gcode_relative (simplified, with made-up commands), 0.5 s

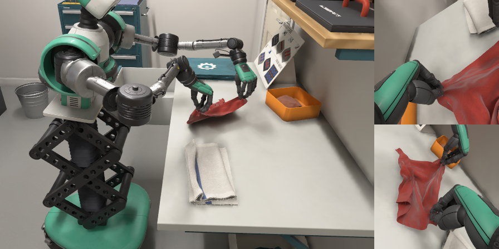R 474 -35 911, -1 1 -100, 92 39 -1, 0, tips 15 38 124, 21 51 126, 3 46 124, -13 47 122, -28 49 109. L 651 77 913, 0 0 -100, -46 89 0, 0, tips 16 -39 125, 21 -48 125, 3 -49 126, -13 -47 122, -28 -49 109. Base. Camera 436 -1196 1520, -1 86 -51, 100 2 2

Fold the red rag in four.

T1 G91 G1 X5.6 Y27.5 Z60.2 A-4.4 B-3.3 C0.9 S0.0
T2 G91 G1 X1.4 Y38.4 Z60.0 A-4.4 B-3.3 C0.9 S0.0
